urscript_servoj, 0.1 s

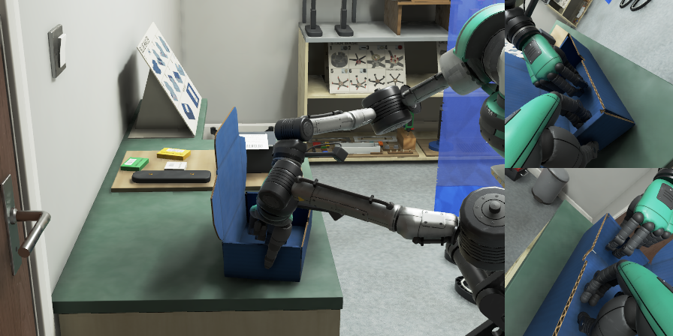R joints 56 27 -58 89 68 -61 -36, 524 3 16, 15 -1 -99, 18 98 2, 13, tips 15 35 122, 22 61 123, 6 65 125, -10 41 65, -22 40 59. L joints 58 42 -51 83 93 -72 -77, 549 149 41, 22 -5 -97, 15 99 -1, 15, tips 14 -40 122, 23 -70 124, 5 -70 123, -10 -42 56, -22 -42 51. Torso joints 231. Base. Camera 590 1396 682, -1 -94 -35, -100 1 -1
servoj([0.9860, 0.4789, -1.0133, 1.5616, 1.1838, -1.0702, -0.6308]) # right
rq_move(221) # right
set_thumb([0.015, 0.035, 0.122]) # right
set_index([0.022, 0.061, 0.123]) # right
set_middle([0.006, 0.065, 0.125]) # right
set_ring([-0.010, 0.041, 0.065]) # right
set_little([-0.022, 0.040, 0.059]) # right
servoj([1.0209, 0.7273, -0.8935, 1.4418, 1.6181, -1.2505, -1.3424]) # left
rq_move(216) # left
set_thumb([0.014, -0.040, 0.122]) # left
set_index([0.023, -0.070, 0.124]) # left
set_middle([0.005, -0.070, 0.123]) # left
set_ring([-0.010, -0.042, 0.056]) # left
set_little([-0.022, -0.042, 0.051]) # left
set_torso([0.231])
set_base([0.000, 0.000, 0.0000])

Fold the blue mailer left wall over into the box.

servoj([0.9776, 0.4751, -1.0267, 1.5361, 1.1787, -1.0693, -0.6469]) # right
rq_move(196) # right
set_thumb([0.015, 0.028, 0.124]) # right
set_index([0.024, 0.065, 0.126]) # right
set_middle([0.006, 0.066, 0.125]) # right
set_ring([-0.010, 0.041, 0.064]) # right
set_little([-0.021, 0.040, 0.059]) # right
servoj([1.0411, 0.7194, -0.9182, 1.4463, 1.5716, -1.2641, -1.3029]) # left
rq_move(255) # left
set_thumb([0.020, -0.073, 0.104]) # left
set_index([0.022, -0.056, 0.121]) # left
set_middle([0.006, -0.055, 0.118]) # left
set_ring([-0.011, -0.042, 0.056]) # left
set_little([-0.021, -0.041, 0.051]) # left
set_torso([0.230])
